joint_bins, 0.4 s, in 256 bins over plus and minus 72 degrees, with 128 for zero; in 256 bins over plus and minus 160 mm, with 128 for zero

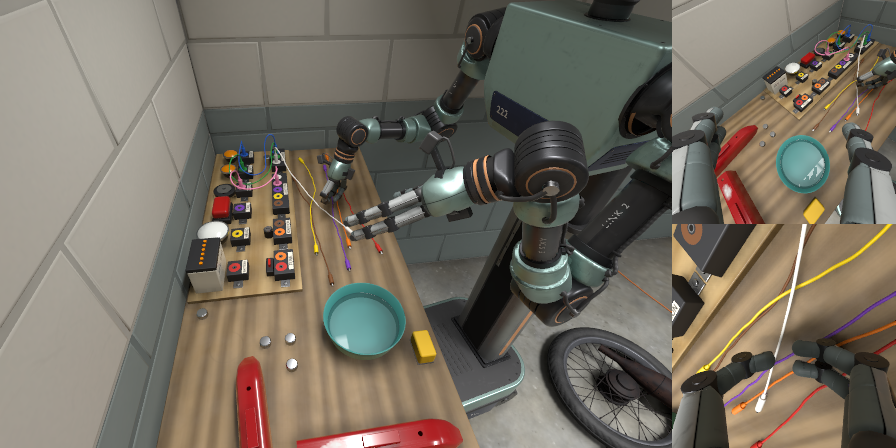R joints -8 26 112 28 -83 149, 444 -318 37, 31 8 -95, -71 -64 -29, 16, tips 0 -17 129, 12 16 130, -12 16 130. L joints 22 4 136 40 -109 60, 498 115 365, 56 -55 -61, -79 -57 -22, 126, tips 0 75 145, 12 -74 147, -12 -74 147. Torso joints 783. Base. Camera 705 480 710, -25 -69 -67, -95 32 2

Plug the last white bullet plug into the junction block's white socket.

143 92 121 92 91 148 33 128 128 128 128 128 128 128 128 128 128 127 128 127 127 128 255 128 128 128 128 128 128 128 128 128 128 128 128 128
